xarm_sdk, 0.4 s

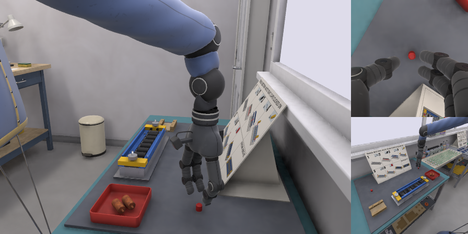R 779 -357 68, -1 0 -100, -36 93 1, 31, tips 0 -28 177, 15 26 178, -15 26 178. Base. Camera 665 -941 442, 8 95 -30, 100 -8 1
arm.set_servo_cartesian([778.8, -356.8, 67.8, 179.6, -0.4, -159.0])
arm.set_gripper_position(175)
arm.move_thumb(0.0, -27.6, 176.5)
arm.move_index(15.2, 26.3, 177.8)
arm.move_middle(-15.2, 26.2, 178.3)
base.move(0.0, 0.0, 0.0)

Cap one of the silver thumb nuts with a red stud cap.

arm.set_servo_cartesian([778.5, -356.1, 60.8, 180.0, 0.0, -159.0])
arm.set_gripper_position(176)
arm.move_thumb(0.0, -27.2, 176.6)
arm.move_index(15.2, 26.2, 177.9)
arm.move_middle(-15.2, 26.1, 178.4)
base.move(0.1, 0.0, 0.0)
